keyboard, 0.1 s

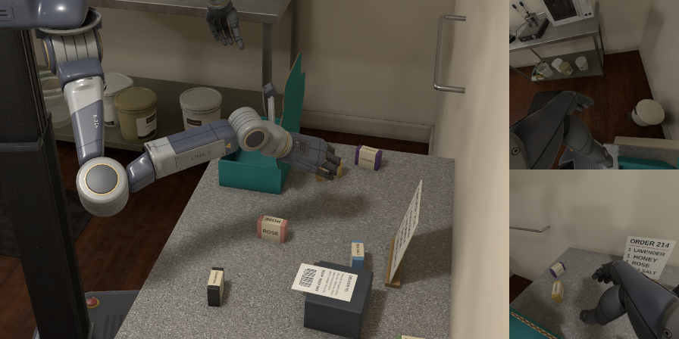R 123 872 1304, 11 77 62, 98 0 -18, 67, tips 15 9 126, 21 90 126, 4 92 125, -12 97 122, -28 97 106. L -47 792 1745, 32 93 -20, 18 -27 -95, 96, tips 15 12 123, 21 -106 124, 4 -106 125, -13 -107 122, -28 -104 102. Base. Camera 1031, 0 57 82, 100 0 0

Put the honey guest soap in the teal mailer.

R> d8 f8 w17 q4 z16
